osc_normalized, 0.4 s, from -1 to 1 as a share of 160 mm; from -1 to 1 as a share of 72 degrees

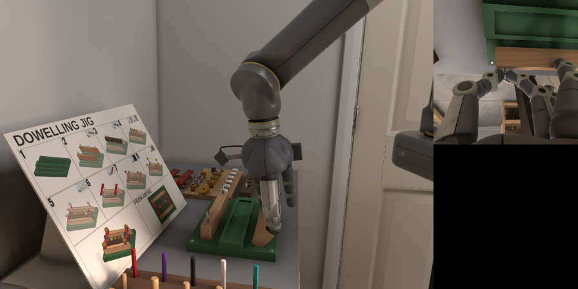R 489 30 933, -16 3 -99, -39 -92 4, 1, tips 0 -14 175, 30 97 175, 0 10 178, -30 95 176. Base. Camera 743 673 1243, -20 -95 -23, -98 20 2

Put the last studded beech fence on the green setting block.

[0.083, -0.040, 0.041, 0.073, 0.165, 0.001, 1.00, 0.000, 0.000, 0.000, 0.000, -0.016, 0.006, 0.000, 0.000, 0.000, 0.000, 0.000, 0.000, 0.000, 0.000, 0.000]
